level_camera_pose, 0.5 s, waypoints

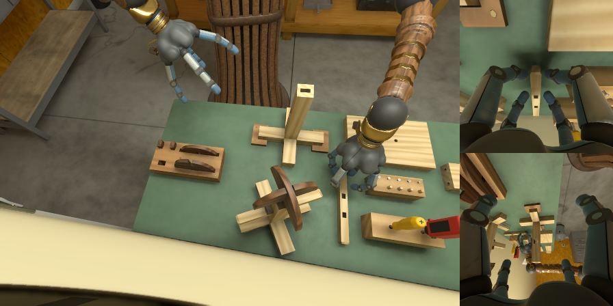R -116 536 512, 54 82 -20, 78 -40 47, 195, tips 0 -110 179, 110 0 178, 0 110 179, -110 0 178. L 328 758 233, -5 96 -27, 81 19 55, 55, tips 0 38 179, 37 0 178, 0 -37 178, -37 0 179. Base. Camera 802, -8 91 41, 100 8 0
R471634378554582480578460547195t500500500i500500500m500500500r500500500 L582689308495596473581519555055t500500500i500500500m500500500r500500500 B500500500

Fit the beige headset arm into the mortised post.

Rm500500499 L582694308496596473581519555050t500495500i496500500m500504500r504500500
